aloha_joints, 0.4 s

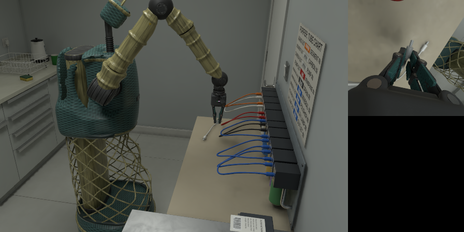R joints 147 -3 14 112 -10 -35 111, 675 -81 951, 1 -1 -100, -100 -1 -1, 13. Torso joints 586. Base. Camera 673 -1686 1688, -14 90 -41, 99 15 0
[2.569, -0.052, 0.251, 1.955, -0.179, -0.618, 1.942, 0.11, 0.586, 0.000, 0.000, 0.000]

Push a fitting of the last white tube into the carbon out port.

[2.616, 0.064, 0.376, 1.846, -0.330, -0.839, 1.603, 0.00, 0.586, 0.000, 0.000, 0.000]
